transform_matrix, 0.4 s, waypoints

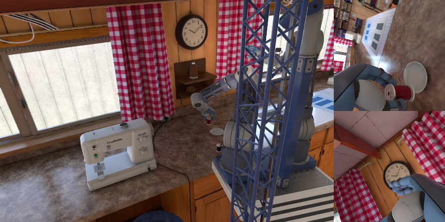R 618 -94 584, 9 99 9, 91 -11 41, 81, tips 13 -10 103, 18 89 104, 3 90 105, -11 90 102. L 694 98 138, 33 4 -94, -13 99 0, 26, tips 13 -20 105, 20 -58 105, 5 -58 105, -8 -35 48. Camera -547 540 833, 90 -12 -42, -17 -98 -8
right matrix: -0.413 0.907 0.086 0.618 -0.043 -0.114 0.993 -0.094 0.910 0.407 0.086 0.584; gripper: 0.081; thumb: 0.013 -0.010 0.103; index: 0.018 0.089 0.104; middle: 0.003 0.090 0.105; ring: -0.011 0.090 0.102
left matrix: -0.935 -0.128 0.332 0.694 -0.121 0.992 0.041 0.098 -0.334 -0.001 -0.943 0.138; gripper: 0.026; thumb: 0.013 -0.020 0.105; index: 0.020 -0.058 0.105; middle: 0.005 -0.058 0.105; ring: -0.008 -0.035 0.048

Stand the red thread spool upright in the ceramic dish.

right matrix: -0.414 0.906 0.085 0.618 -0.043 -0.113 0.993 -0.094 0.909 0.408 0.086 0.584
left matrix: -0.944 -0.005 0.331 0.718 -0.007 1.000 -0.005 0.033 -0.331 -0.007 -0.944 0.081; gripper: 0.012; thumb: 0.014 -0.031 0.102; index: 0.019 -0.052 0.104; middle: 0.005 -0.052 0.103; ring: -0.008 -0.036 0.047
